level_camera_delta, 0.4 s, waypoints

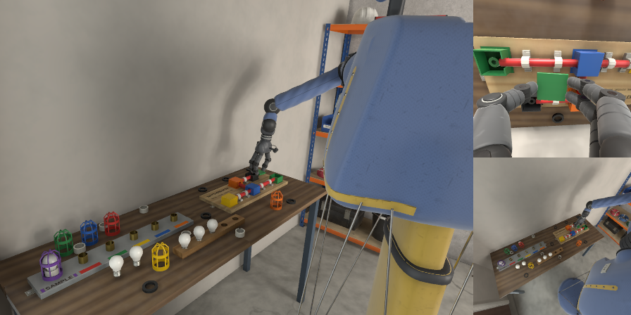R 160 627 1662, -12 99 0, -67 -8 -74, 53, tips 0 -38 176, 15 37 178, -15 37 178. Base. Camera 744, 2 32 95, 100 -5 0

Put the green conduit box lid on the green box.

R584505563500498501485t500508499i500494499m500494499 B500500500
